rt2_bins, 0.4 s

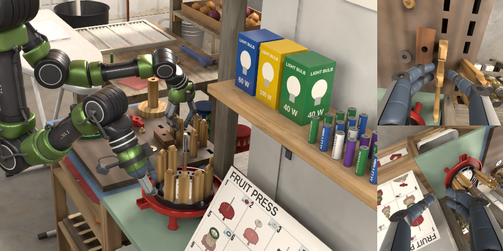R 330 -478 1031, 48 22 -85, 13 94 31, 22, tips 0 -20 145, 12 19 147, -12 19 146. L 642 8 896, -4 0 -100, 100 6 -4, 21, tips 0 20 146, 12 -19 147, -12 -19 147. Base. Camera -115 -1528 1773, 41 79 -46, 90 -44 3

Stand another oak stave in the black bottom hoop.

0 128 128 128 128 128 128 211 128 128 128 128 128 128 128 128 128 128 128 127 128 128 128 223 128 125 128 128 132 128 128 131 128 128 128 128
